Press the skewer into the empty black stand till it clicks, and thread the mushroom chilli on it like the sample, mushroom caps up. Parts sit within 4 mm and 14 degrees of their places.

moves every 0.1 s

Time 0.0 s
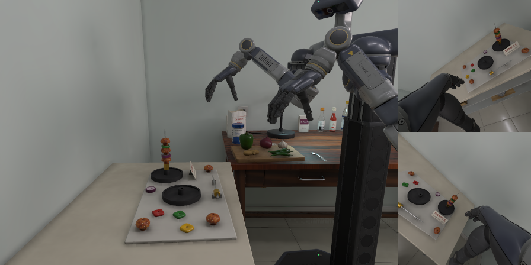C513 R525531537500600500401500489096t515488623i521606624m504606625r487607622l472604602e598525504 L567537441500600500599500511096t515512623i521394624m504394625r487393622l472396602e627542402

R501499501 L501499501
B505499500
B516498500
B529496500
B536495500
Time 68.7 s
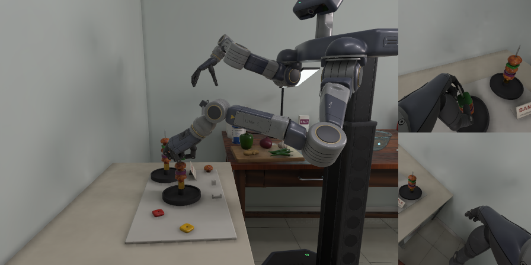C513 R508519605500600500401500489096t515488623i521606624m504606625r487607622l472604602e541487541 L483578468495591542599500511016t517475606i517432608m506455562r490457556l478458551e582551418

L501508500
hold
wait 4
L501498501
hold
hold
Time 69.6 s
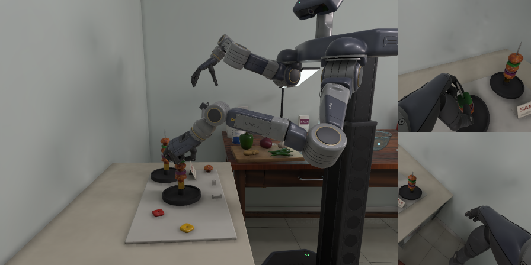C513 R508519605500600500401500489096t515488623i521606624m504606625r487607622l472604602e541487541 L483579468495591542599500511016t517475606i517432608m506455562r490457556l478458551e583552419

hold
Lt500497500i500504501
Lt502502507i499496510m500500502r500500501
Lt500515516i497480517m500501506r500502502l500501501
Lt498526517i496469514m500502508r500501503
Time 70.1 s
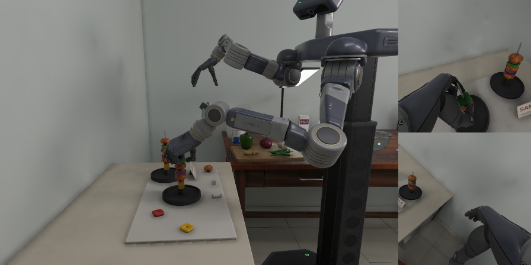C513 R508519605500600500401500489096t515488623i521606624m504606625r487607622l472604602e541487541 L483579468495591542599500511030t518483618i515420622m506456566r490458557l478459551e583552419

Lt497532509i500472506m500501508r500501505l500501504
Lt499524502m500500506r500501505l501501505
Lt500513498i502494499m500499504r500501503
Lt500505499i501496499r500502504
Ll500500502
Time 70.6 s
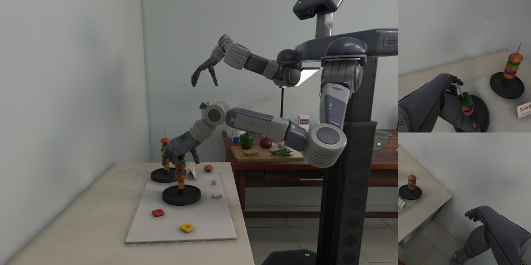C513 R508519605500600500401500489096t515488623i521606624m504606625r487607622l472604602e541487541 L483579468495591542599500511070t515512623i515396624m506456574r490460563l479460557e583552419

Li500497500r500501503
L501499500t500494501i500504501r500499502l500501503
L502498492t500484502i500517502
L504496483t500484501i500518501
L510491477t499487500i499514500
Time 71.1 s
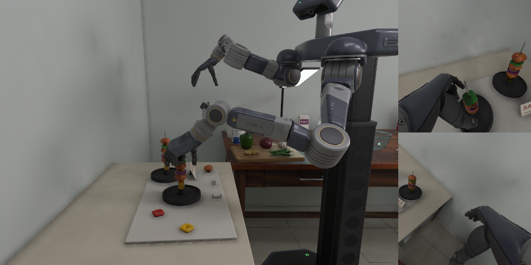C513 R508519606500600500401500489096t515488623i521606624m504606625r487607622l472604602e541487541 L484578463495591542599500512048t515497625i516412625m506456574r490460566l478461560e584552418

L517485476500499500500t499497500i499505500e516496488
L528480487500497500500t500497500i500503500e520498489
L537477504500494500500t500497500i500501500e522502492
L537483523500493500500
L532493539500493499500
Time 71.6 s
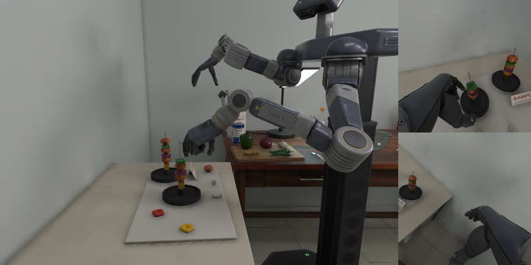C513 R508519605500600500401500489096t515488623i521606624m504606625r487607622l472604602e541487541 L500569464491591541598501521041t515492624i515415625m506456574r490460566l478461560e595553413

L524503548500493499500
L517510551500493500500
L513514551500494500500e484513520
L511516551500495500500e481511521
L509517551500495500500e479511525
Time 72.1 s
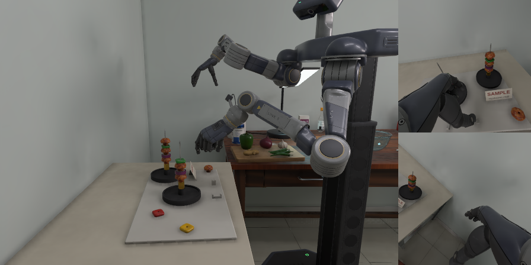C513 R508519606500600500401500489096t515488623i521606624m504606625r487607622l472604602e541487541 L509576491486591540595500532041t515492624i515415625m506456574r490460566l478461560e589561423

L509517551500494500500e478511529
L508518550500494500500e479510531
L507520549500495500500e480509532
L506523544500495500500e483508530
L504525538500495500500e487507527
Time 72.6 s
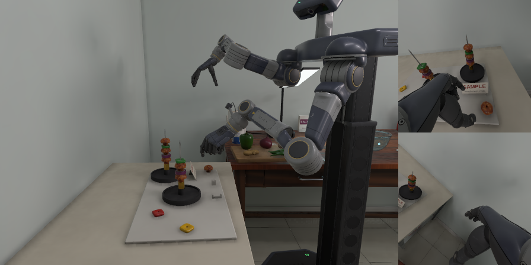C513 R508519606500600500401500489096t515488623i521606624m504606625r487607622l472604602e541487540 L512587517482591538591500542041t515492624i515415625m506456574r490460566l478461560e579566440

L502521526e493505520
L501515514501498500500e498503511
L500509505
L500505502
hold
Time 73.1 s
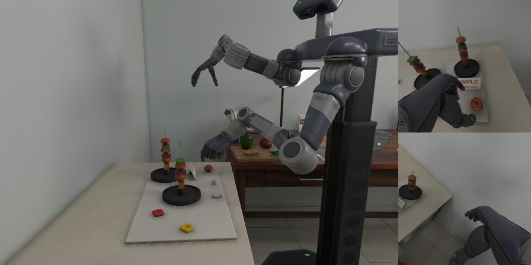C513 R508519606500600500401500489096t515488623i521606624m504606625r487607622l472604602e541487540 L512594523482591538590499544041t515492624i515415625m506456574r490460566l478461560e577568446

L501500500
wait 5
L501500499
hold
hold
L498507505t500498500i500503500
L495515511499499500500t500496500i500506500
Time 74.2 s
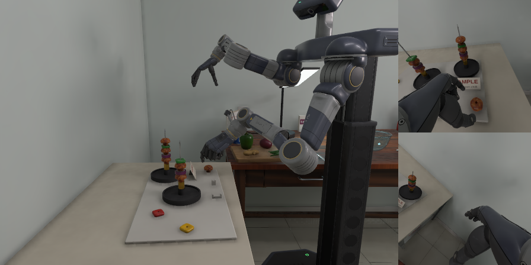C513 R508519606500600500401500489096t515488623i521606624m504606625r487607622l472604602e541487541 L512595524482591538590500544041t515492624i515416625m506456574r490460566l478461560e577568447

L494519513t500496500
L495520510t500496500i500505500
L498516505t500496500i500505500
L501511502i500505500e501501500
L501506500t500496500i500504500e500500499
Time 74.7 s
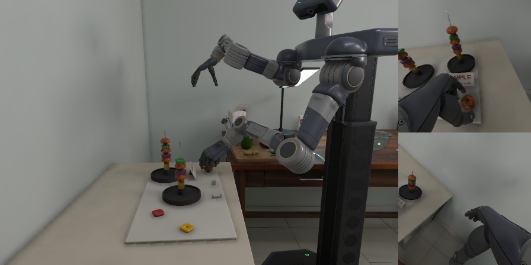C513 R508519606500600500401500489096t515488623i521606624m504606625r487607622l472604602e541487541 L509605529482591537589500545030t515486624i515424625m506456574r490460566l478461560e576569451

L500503499500500501500t500496500i500505500e500500499
Lt500496500
Lt500496500i500504500
Lt500496500i500504500
Lt500496500i500504500
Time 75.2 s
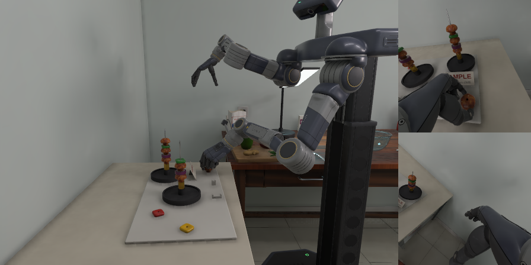C513 R508519606500600500401500489096t515488623i521606624m504606625r487607622l472604602e541487541 L509606528481591537589500545023t515480624i515429625m506456574r490460566l478461560e576569450

Lt500495500i500504500
L501498499t500497500i500502500
L501490499t501493499i501506499m500500498r500500498l501500498
L500479496t501490498i501511497m500500497r500500497
L496468487t501490498m500500497l501500497
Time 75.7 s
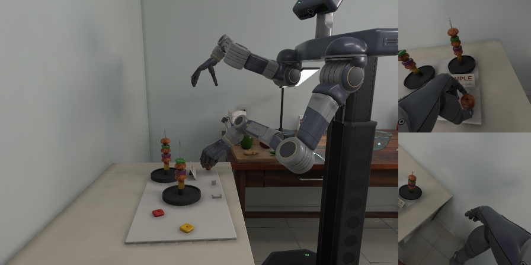C513 R508519606500600500401500489096t515488623i521606624m504606625r487607622l472604602e541487541 L509601528481591537589501545019t515478624i515431625m506456572r490460564l479461558e576569450

L492462477t501488498i501513497m500500497r500500497l501500497e492489485
L489460468m500500497r500500497e493486480
L487462463m500500497l500500498e496486478
L486463461m500500497r500500497l500500498e498486478
L486464462e497485479
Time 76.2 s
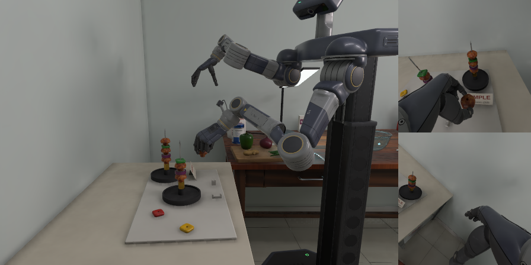C513 R508519606500600500401500489096t515488623i521606624m504606625r487607622l472604602e541487541 L502580511481591537589500545018t515478625i515433625m506456568r490460561l479461555e573562439

L486464462t501488497m500500497r500500497l500499498e497484480
L486464461e497483480
L485464461m500500497r500499498l500499498e497482481
L485466460e497481482
L485468458e499482482
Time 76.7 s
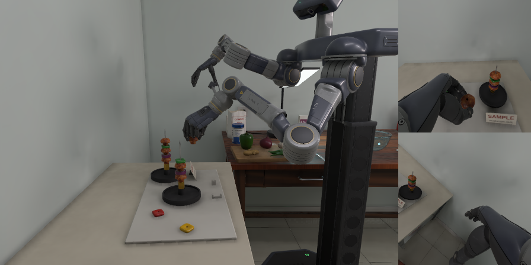C513 R508519606500600500401500489096t515488623i521606624m504606625r487607622l472604602e541487541 L493561489481591537589500545018t515477624i515433625m506456564r491459557l479460552e572553429

L485471457i502511497m500499499r499499499l500499499e500482483
L485475458e501484485
L486480462e502486487
L491488472r500499499
L495496483
